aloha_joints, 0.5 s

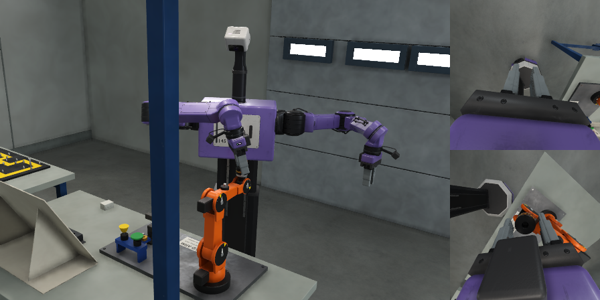R joints 106 18 91 86 -35 -102 -5, 471 46 403, -7 25 -97, 96 28 0, 55. L joints 96 128 91 123 -50 -118 -90, 247 550 290, 0 -1 -100, 82 -57 1, 26. Torso joints 822. Base. Camera 1896 98 925, -95 -8 -31, -9 100 3
[1.671, 2.229, 1.584, 2.144, -0.867, -2.067, -1.567, 0.27, 1.848, 0.312, 1.594, 1.509, -0.604, -1.782, -0.087, 0.58, 0.822, 0.000, 0.000, 0.000]

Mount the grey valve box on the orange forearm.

[1.669, 2.230, 1.587, 2.147, -0.865, -2.069, -1.564, 0.27, 1.946, 0.358, 1.601, 1.493, -0.461, -1.892, -0.058, 0.58, 0.821, 0.000, 0.000, 0.000]
